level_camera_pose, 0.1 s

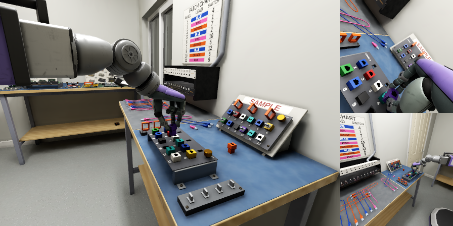R 8 173 449, 19 98 -1, 75 -14 65, 16, tips 15 32 122, 24 62 123, 6 63 122, -8 28 66, -17 30 57. Base. Camera 285, 0 29 96, 100 -2 0
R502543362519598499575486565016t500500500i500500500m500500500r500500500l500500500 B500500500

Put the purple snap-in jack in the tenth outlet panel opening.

R497548360522597493588483545001t502517494i499491498m500492497r500500497l500501500
